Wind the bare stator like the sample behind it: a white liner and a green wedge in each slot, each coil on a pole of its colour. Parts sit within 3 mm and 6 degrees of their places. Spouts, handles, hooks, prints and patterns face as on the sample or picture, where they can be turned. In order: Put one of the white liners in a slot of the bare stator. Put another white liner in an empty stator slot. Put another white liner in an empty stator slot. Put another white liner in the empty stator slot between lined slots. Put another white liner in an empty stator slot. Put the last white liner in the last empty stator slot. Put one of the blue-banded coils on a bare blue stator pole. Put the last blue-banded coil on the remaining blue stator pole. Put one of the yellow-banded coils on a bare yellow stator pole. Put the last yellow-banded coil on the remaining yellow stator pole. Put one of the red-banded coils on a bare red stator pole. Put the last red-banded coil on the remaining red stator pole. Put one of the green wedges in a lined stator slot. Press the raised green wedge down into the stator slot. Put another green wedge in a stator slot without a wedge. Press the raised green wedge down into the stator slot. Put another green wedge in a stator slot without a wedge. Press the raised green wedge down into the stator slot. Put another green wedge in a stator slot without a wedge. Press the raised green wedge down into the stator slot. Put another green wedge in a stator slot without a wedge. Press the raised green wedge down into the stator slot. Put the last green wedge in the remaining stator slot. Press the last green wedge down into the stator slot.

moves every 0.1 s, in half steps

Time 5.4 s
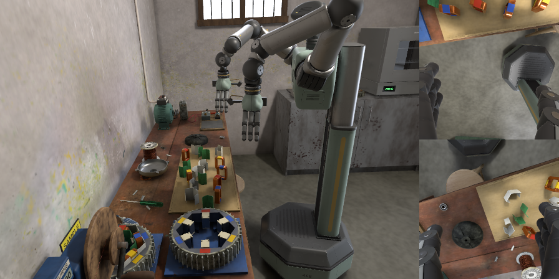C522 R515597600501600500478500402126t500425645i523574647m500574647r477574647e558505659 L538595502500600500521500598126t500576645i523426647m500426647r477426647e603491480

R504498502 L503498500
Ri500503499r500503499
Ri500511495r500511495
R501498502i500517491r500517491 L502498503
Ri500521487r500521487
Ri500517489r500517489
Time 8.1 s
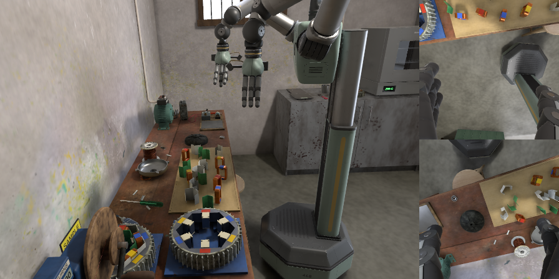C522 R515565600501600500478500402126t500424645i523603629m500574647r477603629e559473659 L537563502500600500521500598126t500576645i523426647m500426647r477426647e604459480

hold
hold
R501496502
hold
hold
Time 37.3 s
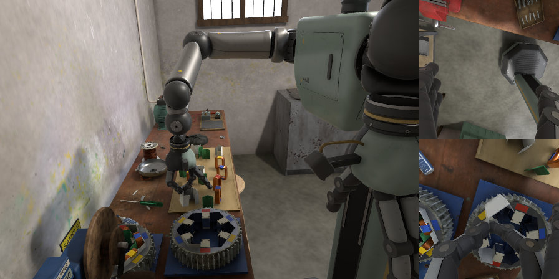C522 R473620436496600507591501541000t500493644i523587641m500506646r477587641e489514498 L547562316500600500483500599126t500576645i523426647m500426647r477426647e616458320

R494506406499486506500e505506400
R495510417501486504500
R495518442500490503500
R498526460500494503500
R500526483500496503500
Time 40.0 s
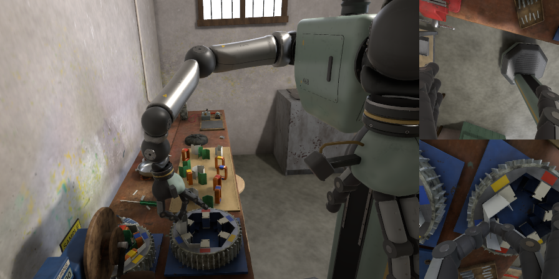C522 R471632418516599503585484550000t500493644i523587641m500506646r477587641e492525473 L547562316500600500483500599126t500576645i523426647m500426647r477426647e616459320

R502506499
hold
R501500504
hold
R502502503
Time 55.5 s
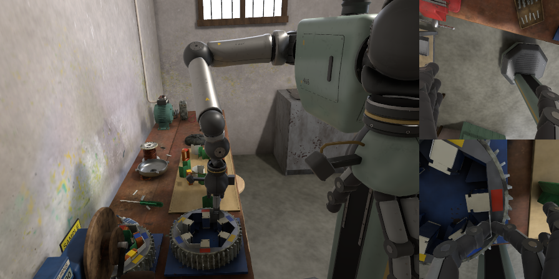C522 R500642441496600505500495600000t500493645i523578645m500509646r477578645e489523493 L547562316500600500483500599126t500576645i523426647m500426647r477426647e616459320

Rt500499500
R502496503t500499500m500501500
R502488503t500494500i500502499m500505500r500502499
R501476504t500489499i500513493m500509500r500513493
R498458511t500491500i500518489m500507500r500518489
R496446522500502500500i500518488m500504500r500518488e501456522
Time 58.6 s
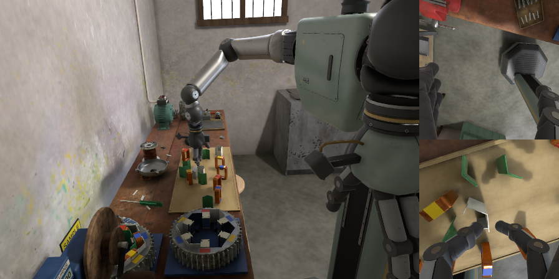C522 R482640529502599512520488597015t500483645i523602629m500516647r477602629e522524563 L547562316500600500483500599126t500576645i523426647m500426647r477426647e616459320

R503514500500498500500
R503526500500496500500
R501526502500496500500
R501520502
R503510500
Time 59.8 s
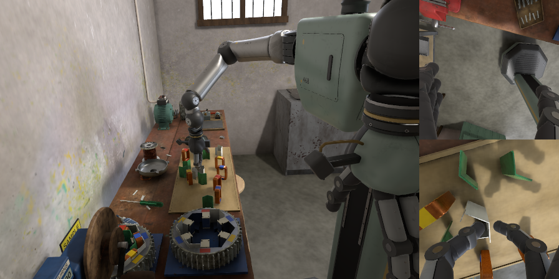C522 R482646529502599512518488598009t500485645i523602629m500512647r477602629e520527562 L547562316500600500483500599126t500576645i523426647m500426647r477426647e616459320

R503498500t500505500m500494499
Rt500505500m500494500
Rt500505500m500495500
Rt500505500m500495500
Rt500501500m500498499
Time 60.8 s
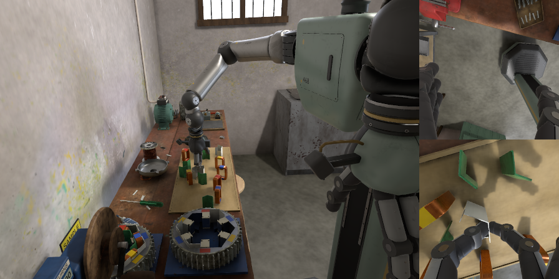C522 R482646529502599512518488598000t500492644i523596635m500505646r477596635e520527562 L547562316500600500483500599126t500576645i523426647m500426647r477426647e616459320

Ri500493505r500493505
Ri500493504r500493504
Ri500493504r500493504
Ri500493504r500493504
R503494500i500493504r500493504
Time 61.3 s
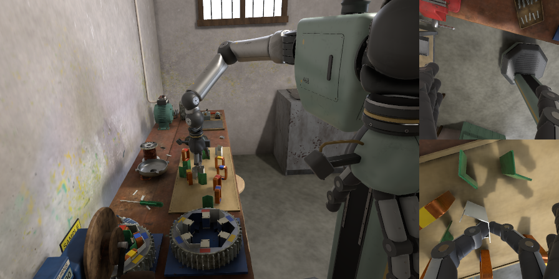C522 R482646529502599512518488598000t500492644i523586641m500505646r477586641e520527562 L547562316500600500483500599126t500576645i523426647m500426647r477426647e616459320

R502486499i500493504r500493504
R500474500i500493503r500494503
R500462500
R503448500
R503434500
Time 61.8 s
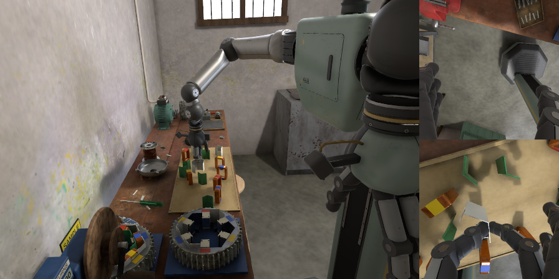C522 R482636529502599512518488598000t500492644i523578645m500505646r477579645e523524564 L547562316500600500483500599126t500576645i523426647m500426647r477426647e616459320

R501424484
R503422459503498500500
R503436432506494501500
R503460407507494503500e439476445
R502482396507496503500e421468424
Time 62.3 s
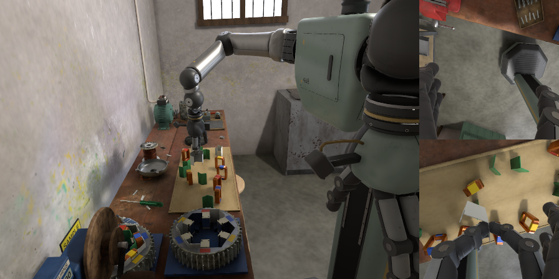C522 R483621516500599515515486598000t500492644i523578645m500505646r477579645e518517560 L547562317500600500483500599126t500576645i523426647m500426647r477426647e616459320

R501492391507494503500e418472409
R503498390506494501500e421472397
R504500392506494501500e430482392
R503496390505494504500e437482378
R505498393505496504500e449482377
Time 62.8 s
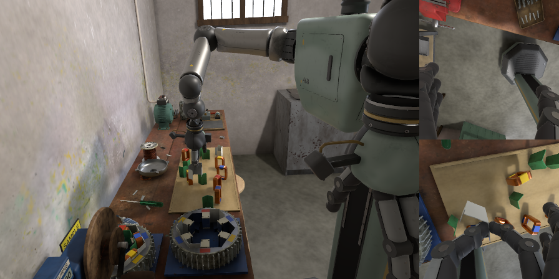C522 R483620483497598521510479597000t500492644i523578645m500505646r477579645e497511531 L547562316500600500483500599126t500576645i523426647m500426647r477426647e616459320

R503498394505496504500e460494381
R504498392504494502500e469492374
R503500394504494502500e480486369
R503500394505494504500e490490372
R504504406503496505500e501492381
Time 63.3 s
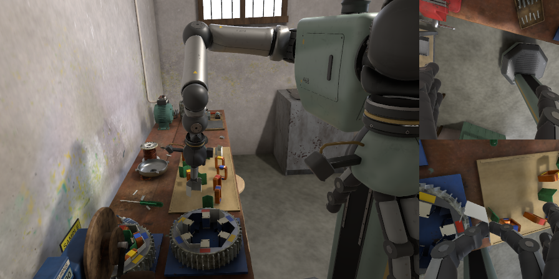C522 R483620454493596526506474596000t500492644i523578645m500505646r477579645e490507497 L547562316500600500483500599126t500576645i523426647m500426647r477426647e616459320

R504510416502496503500e508496394
R502516434502496503500e507512421
R502524454
R503526476501498502500
R501522492
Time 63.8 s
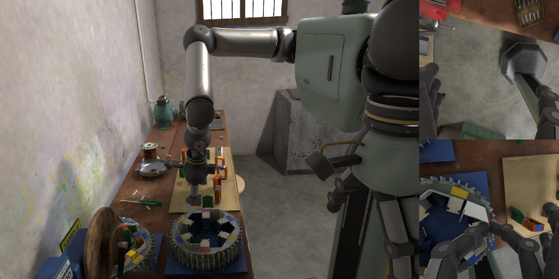C522 R484626440490595529504472596000t500492644i523578645m500505646r477579645e492510477 L547562316500600500483500599126t500576645i523426647m500426647r477426647e616459320

R503514500500500500500
hold
R502500503
hold
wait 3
R501498504
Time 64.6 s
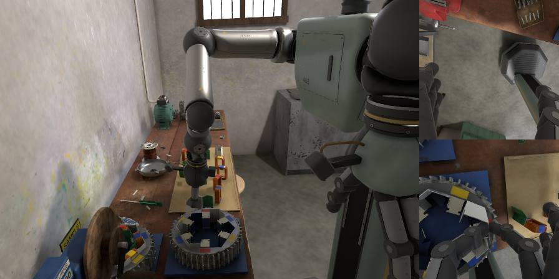C522 R484627440491595529504472596000t500492644i523578645m500505646r477579645e492512476 L547562316500600500483500599126t500576645i523426647m500426647r477426647e616459320

hold
hold
hold
R501508502500498500500
R501518502500496503500
R502518503500496503500
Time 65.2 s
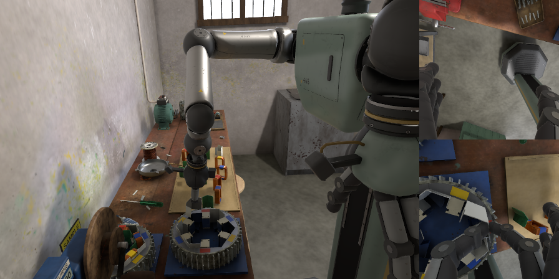C522 R483629440490595529503472596000t500492644i523578645m500505646r477579645e492513476 L547562316500600500483500599126t500576645i523426647m500426647r477426647e616459320

R504510502
R503504498497500500500
R505502497493500497500
R503500500486500490500
R499500508479500488500
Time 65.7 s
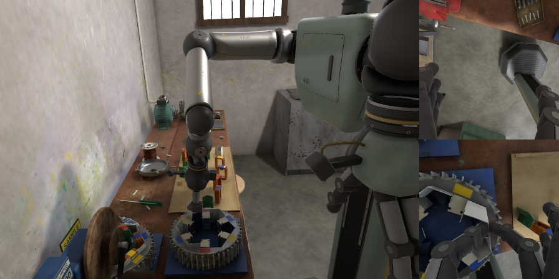C522 R484631439491596525502475597000t500492644i523578645m500505646r477579645e491514479 L547562316500600500483500599126t500576645i523426647m500426647r477426647e616459320

R495502513475500486500
R495502513475500486500
R497506510484500492500
R499510506
R501508502
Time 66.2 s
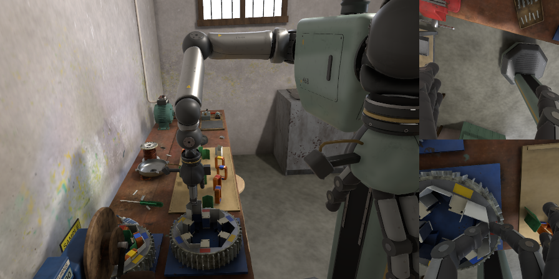C522 R483632442501600508500492600000t500492644i523578645m500505646r477579645e489515494 L547562317500600500483500599126t500576645i523426647m500426647r477426647e616459320

R503504500
hold
hold
R500510503499498496500
R500518503497496492500
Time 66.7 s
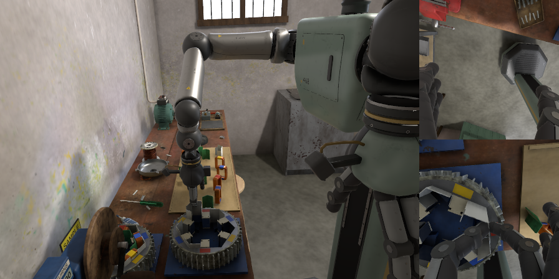C522 R483633441501600508500492600000t500492644i523578645m500505646r477579645e489516494 L547562316500600500483500599126t500576645i523426647m500426647r477426647e616459320

R501526502498498494500
R501530502502500499500
R503530500
R501524502
R502518503
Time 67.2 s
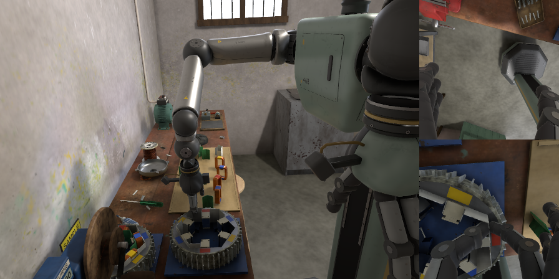C522 R482641441504600508499492600000t500492644i523578645m500505646r477579645e489521492 L547562316500600500483500599126t500576645i523426647m500426647r477426647e616459320

R504512502
hold
R501504502
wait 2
R501502502t500506497m500491496
R502500503t500501500m500499500
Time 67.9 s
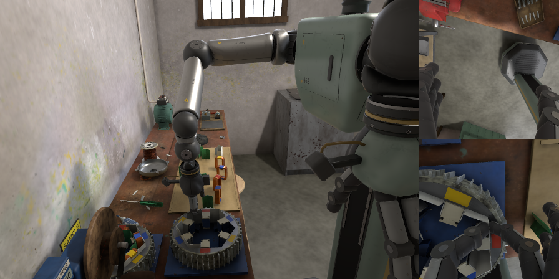C522 R483642441504600508498492600000t500492644i523578645m500505646r477579645e489522492 L547562316500600500483500599126t500576645i523426647m500426647r477426647e616459320

R502498503t500499500m500501500
R502496503500502500500
R501488504500512500500t500499500m500501500
R502478503498524501500t500499500i500502499m500501500r500502499
R508478504492524503500t500497499m500503499
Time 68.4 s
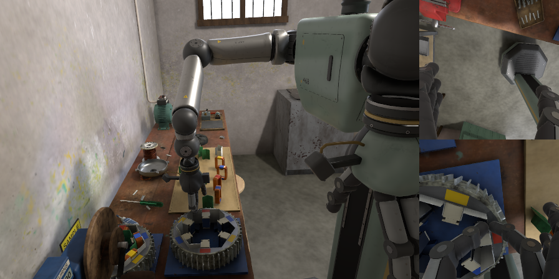C522 R483640442505600507508492599000t500490645i523578645m500507646r477579644e489521494 L547562316500600500483500599126t500576645i523426647m500426647r477426647e616459320

R513484505487520507500i500503499m500503500r500503499
R516486506486516508500t500498500i500513493m500503500r500512493
R518488504486522508500i500517490r500515491
R511492502492554506500i500516490r500513491e503510528
R506498501497590502500i500512491m500501501r500512491e501518509
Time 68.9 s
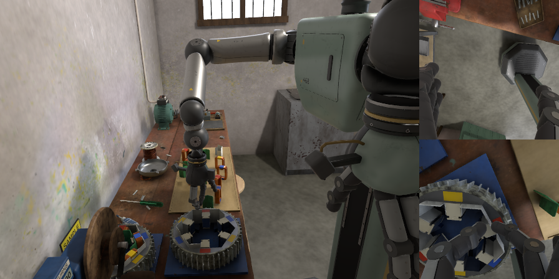C522 R486636442498600496544504590005t500487644i523596635m500510646r477595635e490521505 L547562316500600500483500599126t500576645i523426647m500426647r477426647e616459320

R503500500500604500500i500508494m500501500r500508493
R501500502500608500500i500505496r500506495
R500498503498608501500
R502500503498602501500i500501499r500502499
R502504503500566500500
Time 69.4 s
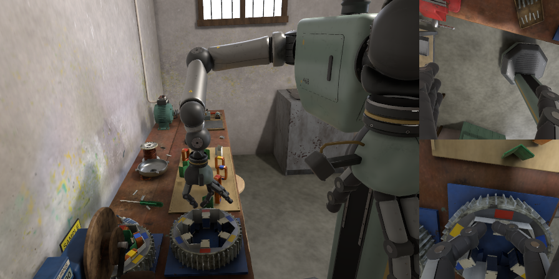C522 R486637442496600499599504515006t500487644i523602630m500511646r477603629e491528507 L547562316500600500483500599126t500576645i523426647m500426647r477426647e616459320

R501510502
R500510500
R501510502500500500500
R502508503
R503512505t500499501
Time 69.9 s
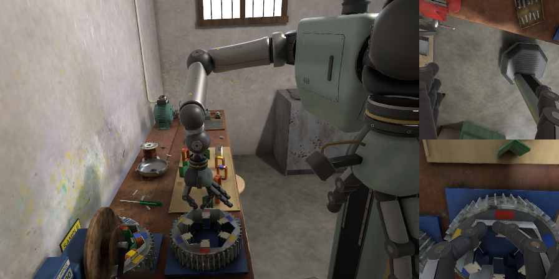C522 R486638442496600499599504510006t500488644i523603629m500512646r477603629e491530507 L547562316500600500483500599126t500576645i523426647m500426647r477426647e616459320

R503512505
Rt500498501
Rt500502500i500498502m500493498r500499501
Rt500505498i500494505m500488495r500496504
Rt500507498m500486494r500494505
R502504503t500503499i500497502m500490496r500497503
R500492503t500496501i500502498m500499499r500501499
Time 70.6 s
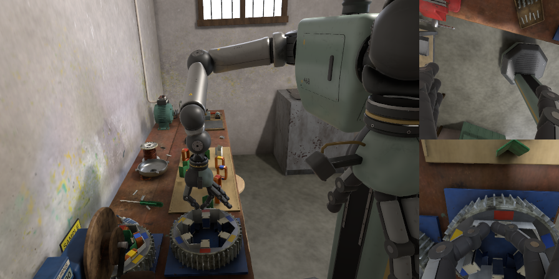C522 R486639442496600499599504510000t500492642i523597634m500509645r477598633e491531507 L547562316500600500483500599126t500576645i523426647m500426647r477426647e616459320

R497482502t500490503i500505496m500506501r500504496
R498472504i500505496m500508502
R506462518500500500500m500506502e499470513
R510456537500502500500m500503501
R513464567499504498500
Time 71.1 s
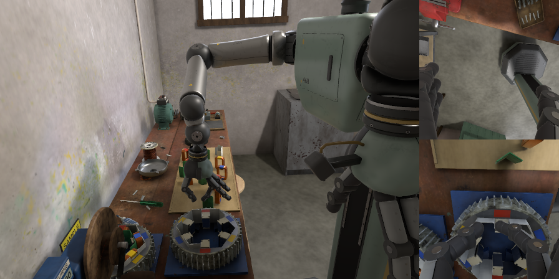C522 R486632444496600500599504510014t500484645i523602629m500515647r477598633e491525511 L547562316500600500483500599126t500576645i523426647m500426647r477426647e616459320

R518478590500506497500
R520490604500508497500r500504496
R520496606499508496500
R521498608501508494500
R521498608502508496500e550492590
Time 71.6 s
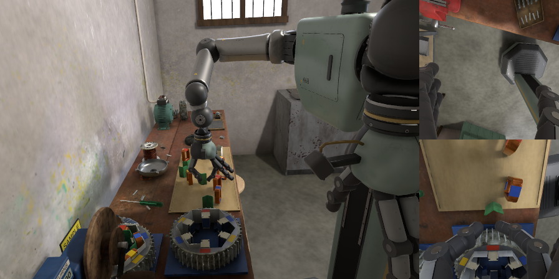C522 R491628472499600500600501503015t500483645i523603629m500516647r477597634e500522537 L547562316500600500483500599126t500576645i523426647m500426647r477426647e616459320

R520500606500508497500e558490591
R520500606500508497500r500504496e564492587
R520500606499508496500e571494582
R521500605499506496500
R521500605500506497500
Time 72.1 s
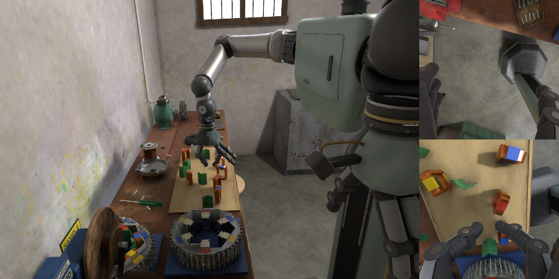C522 R496628501503600499600497496015t500483645i523603629m500516647r477597634e519520561 L547562316500600500483500599126t500576645i523426647m500426647r477426647e616459320

R520498606502508496500r500504497
R520498604501508494500
R521500605499508496500
R521500605500508497500r500504496
R521498605500508497500
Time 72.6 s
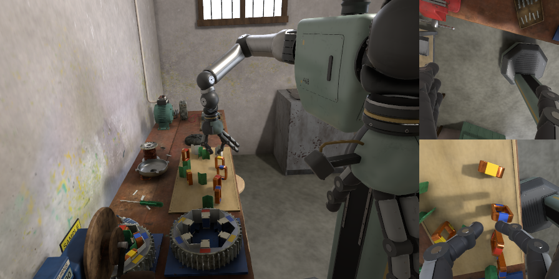C522 R501628527506600499599494489015t500483645i523603629m500516647r477599632e543522576 L547562316500600500483500599126t500576645i523426647m500426647r477426647e616459320

R521498605500508497500r500504497
R521498605500508497500
R521500605500508497500
R520500604500508497500r500501499
R519502602500508497500
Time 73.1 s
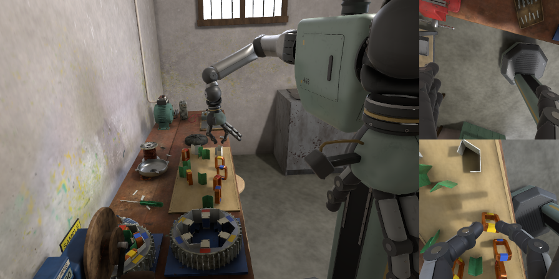C522 R506628559509600498598491481015t500483645i523603629m500516647r477603629e562523581 L547562316500600500483500599126t500576645i523426647m500426647r477426647e616459320

R520508596499506496500
R516520582500506497500
R512530565502506499500
R510538542502504499500
R505540521502502499500
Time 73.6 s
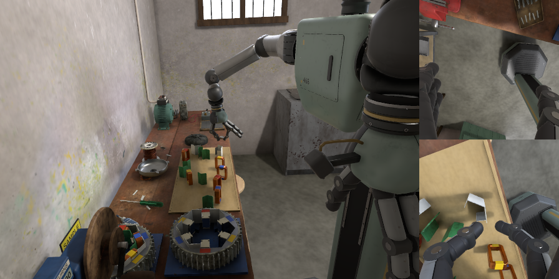C522 R510635580511599497596488476015t500483645i523603629m500516647r477602629e563523582 L547562317500600500483500599126t500576645i523426647m500426647r477426647e616459320

R502530506
R503520500
R502508499
hold
R502498499
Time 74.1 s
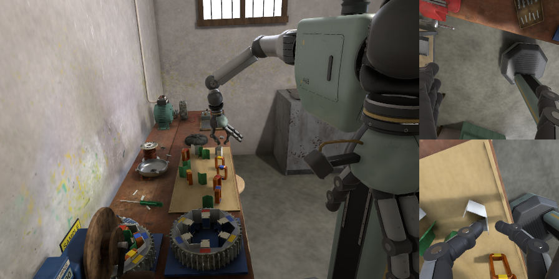C522 R510640581512599497596488476015t500483645i523603629m500516647r477602629e560523581 L547562317500600500483500599126t500576645i523426647m500426647r477426647e616459320

hold
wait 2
R502498496
hold
R502498496
hold
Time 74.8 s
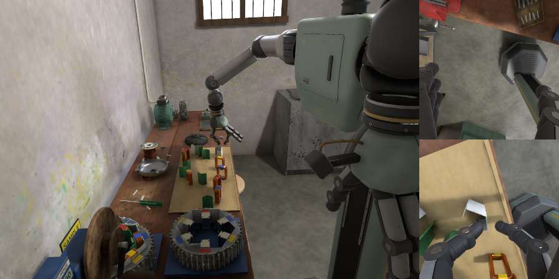C522 R510640580511599497596488476015t500483645i523603629m500516647r477602629e560523581 L547562317500600500483500599126t500576645i523426647m500426647r477426647e616459320

hold
hold
R500512497
R499526496500498500500
R500526497
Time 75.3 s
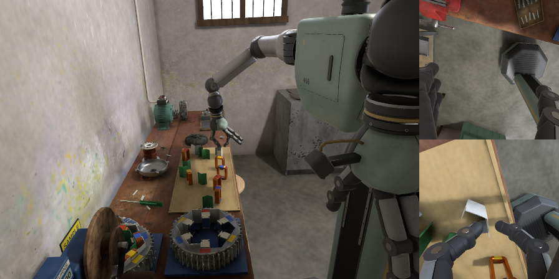C522 R509644579512599497596488476015t500483645i523603629m500516647r477602629e558524581 L547562317500600500483500599126t500576645i523426647m500426647r477426647e616459320

R499520498
R502510499
hold
hold
R502498499
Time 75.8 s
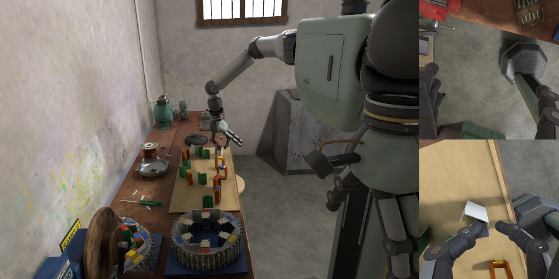C522 R510646579512599497596488476015t500483645i523603629m500516647r477602629e556524580 L547562317500600500483500599126t500576645i523426647m500426647r477426647e616459320

Rt500502500m500497500
Rt500505500m500494500
hold
Rt500505500m500494500
Rt500505500m500494500
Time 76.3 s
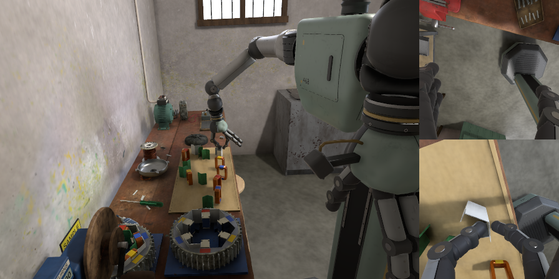C522 R509646579512599497596488476004t500488645i523603629m500510647r477602629e556524580 L547562317500600500483500599126t500576645i523426647m500426647r477426647e616459320

Rt500505500m500494500
Rt500505500
Rt500501500m500497499
Rt500505497i500498502m500491495r500498502
Rt500509495i500494505m500483491r500494505
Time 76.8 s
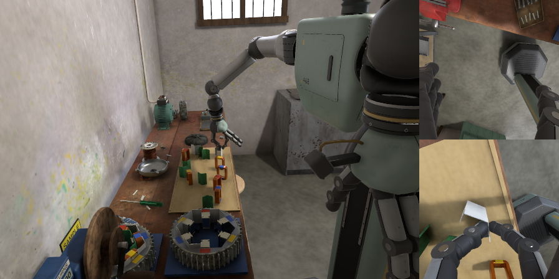C522 R509646579512599497596488476000t500491645i523602630m500505647r477602630e556524580 L547562317500600500483500599126t500576645i523426647m500426647r477426647e616459320

Rt500512493m500481489
Rt500511494i500494505m500482490r500494505
R502490499t500511495i500494505r500494505
R502478499i500494505r500494505
R502462499i500493505r500493505
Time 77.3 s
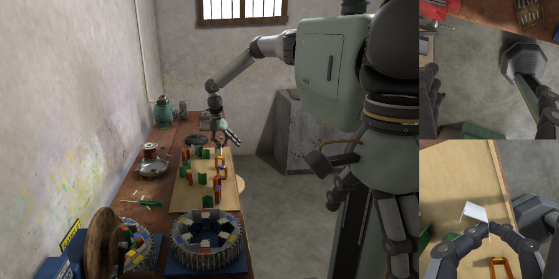C522 R509643579512599497596488477000t500492644i523593637m500505646r477593638e558524581 L547562317500600500483500599126t500576645i523426647m500426647r477426647e616459320

R503448500
R503432498
R503420490i500498501r500498501
R502422462500502497500i500497501r500498501
R500434428499504496500i500497502r500497501
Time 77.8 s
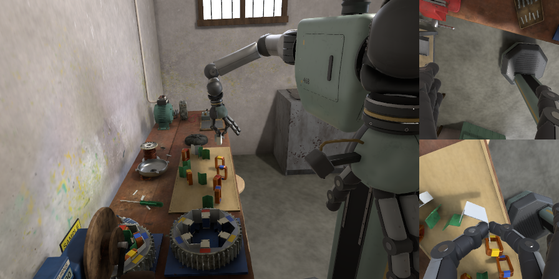C522 R510624574512599497596488476000t500492644i523587641m500505646r477587641e566522582 L547562317500600500483500599126t500576645i523426647m500426647r477426647e616459320

R501456401501506494500i500496502r500496502
R501478388502506496500i500495503m500482491r500496502
R501492388502506496500i500498501r500495503
R502496386499506496500i500498501
R504500384499506496500
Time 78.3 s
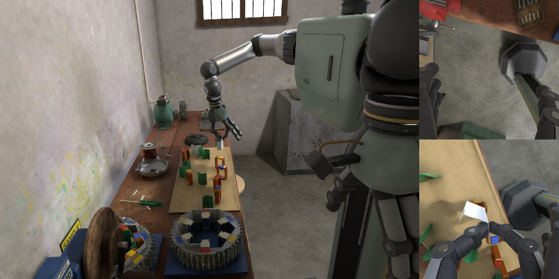C522 R510620544516599498594484470000t500492644i523583643m500504646r477581644e557522581 L547562316500600500483500599126t500576645i523426647m500426647r477426647e616459320

R503500387499506496500
R500498387499506496500e417498473
R501498388499506496500i500498501e410494466
R501500388500506497500
R503500387500506497500
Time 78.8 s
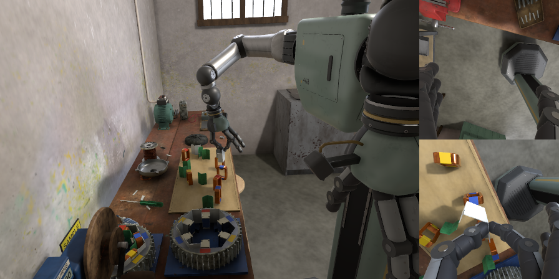C522 R510620516519598498592481465000t500492644i523581644m500504646r477581644e535522572 L547562316501600500483500599126t500576645i523426647m500426647r477426647e616459320

R503498387499506496500e400492436
R502498386499506496500e401488426
R500498387500506497500e406486417
R503500387499506496500e412488411
R501498388499506496500e424494407
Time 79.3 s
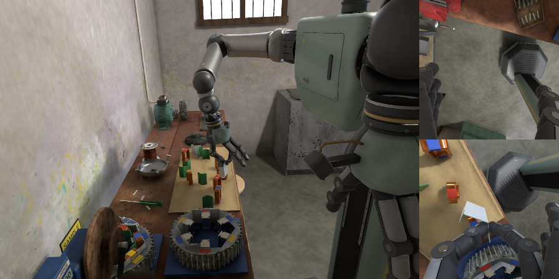C522 R511620482524597498589477460000t500492644i523581644m500504646r477580645e509519551 L547562316500600500483500599126t500576645i523426647m500426647r477426647e616458320

R502500386499506496500e432506401
R503498390500506497500e442510401
R502496386499506496500
R503500387499506496500
R503500387499506496500
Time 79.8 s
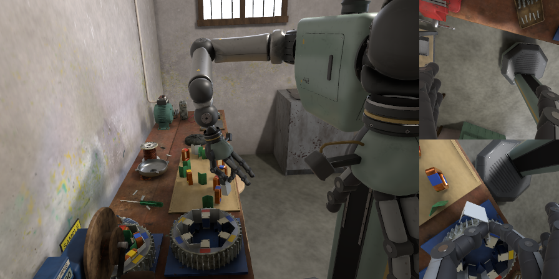C522 R511620453527596498586475455000t500492644i523581644m500504646r477580645e494521523 L547562316500600500483500599126t500576645i523426647m500426647r477426647e616459320

R501500391498506497500
R502500393498506497500
R503504402500506497500e489510402
R502510417500504497500e494508413
R502518437
